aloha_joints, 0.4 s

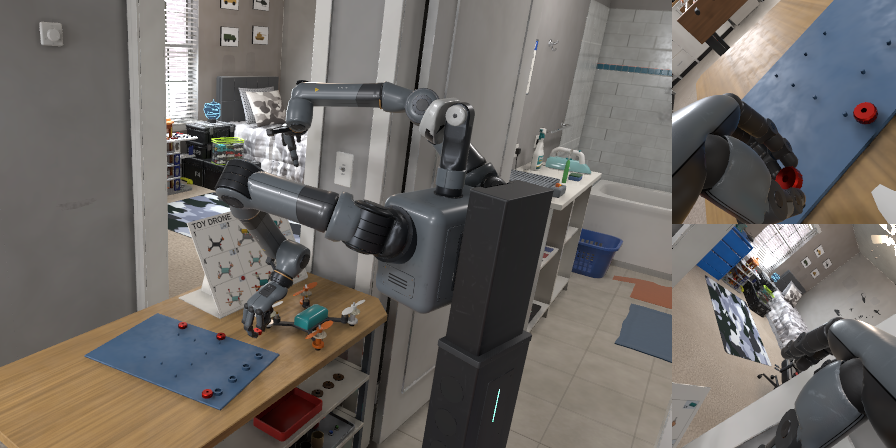R joints 142 21 -134 58 -75 70 -110, 685 -26 470, 24 -36 -90, 86 -36 37, 96, tips 17 -13 122, 29 106 123, 6 107 125, -18 107 121. L joints 95 61 -122 111 -102 81 -13, 402 272 65, 2 0 -100, 14 -99 0, 18, tips 17 -28 123, 25 -63 125, 6 -62 124, -13 -40 61. Torso joints 634. Base. Camera -689 1024 828, 70 -64 -32, -65 -75 8
[1.652, 1.068, -2.134, 1.945, -1.773, 1.420, -0.218, 0.18, 0.017, -0.028, 0.123, 0.025, -0.063, 0.125, 0.006, -0.062, 0.124, -0.013, -0.040, 0.061, 2.470, 0.372, -2.331, 1.016, -1.317, 1.228, -1.921, 1.00, 0.017, -0.013, 0.122, 0.029, 0.106, 0.123, 0.006, 0.107, 0.125, -0.018, 0.107, 0.121, 0.634, 0.000, 0.000, 0.000]

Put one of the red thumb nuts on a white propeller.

[1.607, 0.961, -1.964, 1.793, -1.325, 1.549, 0.230, 0.03, 0.018, -0.039, 0.121, 0.025, -0.058, 0.123, 0.006, -0.057, 0.122, -0.013, -0.041, 0.058, 2.471, 0.371, -2.331, 1.020, -1.318, 1.227, -1.916, 1.00, 0.017, -0.013, 0.122, 0.029, 0.106, 0.124, 0.006, 0.107, 0.125, -0.018, 0.107, 0.121, 0.636, 0.000, 0.000, 0.000]
